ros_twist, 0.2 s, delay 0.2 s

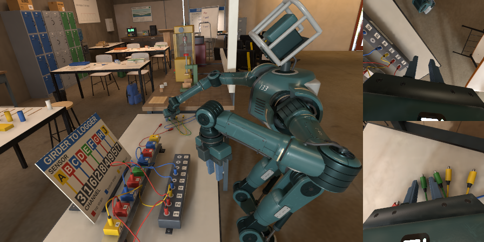R 637 -455 16, 33 -53 -78, -84 -55 2, 28. L 323 406 225, -7 -6 -100, -64 77 0, 29. Base. Camera 333 968 672, 14 -90 -42, -99 -12 -6

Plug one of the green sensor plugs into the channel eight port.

right_twist: {linear: {x: 0.002, y: 0.000, z: -0.001}, angular: {x: 0.00, y: -0.02, z: 0.00}}
right_gripper: {position: 0.001}
left_twist: {linear: {x: 0.000, y: 0.000, z: 0.000}, angular: {x: 0.00, y: 0.00, z: 0.00}}
left_gripper: {position: 0.029}
cmd_vel: {linear: {x: 0.000, y: 0.000}, angular: {z: 0.00}}
